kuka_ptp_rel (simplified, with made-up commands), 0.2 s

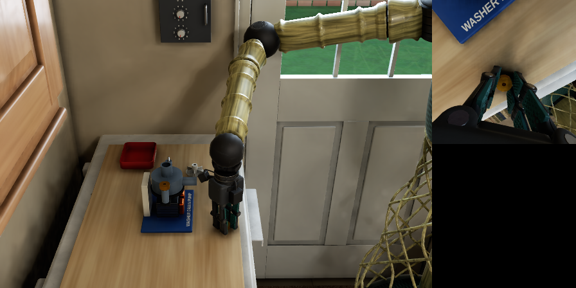R joints 74 36 85 94 -103 -75 -49, 758 -81 884, 0 0 -100, -95 -33 0, 23. Torso joints 803. Base. Camera 1138 869 1738, -30 -81 -51, -94 35 0

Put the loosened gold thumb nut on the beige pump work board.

PTP_REL {A1 -0.04, A2 0.12, A3 0.03, A4 0.17, A5 -0.08, A6 0.20, A7 0.11}
GRIP(40.4)
